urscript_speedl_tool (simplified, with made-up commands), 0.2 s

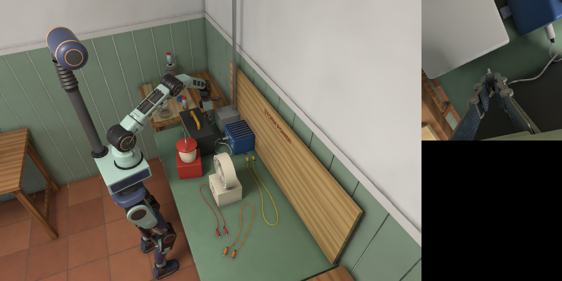R -67 1265 1524, 10 99 -6, 17 -8 -98, 12. Base. Camera 2149, -4 69 73, 100 5 0

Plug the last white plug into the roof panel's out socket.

speedl(in_tool([-0.010, -0.062, 0.060, 0.03, 0.03, -0.57]), a=5)
rq_move(254)
set_base([0.000, 0.000, 0.00])
